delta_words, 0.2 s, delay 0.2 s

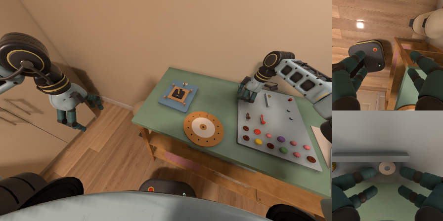R 411 445 425, -11 99 5, -38 0 -93, 34, tips 19 -25 110, 19 25 109, -19 25 109, -19 -25 109. L -285 333 228, 0 100 0, 28 0 96, 79, tips 19 47 131, 19 -48 131, -19 -48 131, -19 48 131. Base. Camera 453, 0 80 60, 100 0 0

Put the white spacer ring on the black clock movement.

R down 2 close 9t500505500i500495500m500495500r500505500 L right 0 open 1t500500500i500500500m500500500r500500500 B500500500
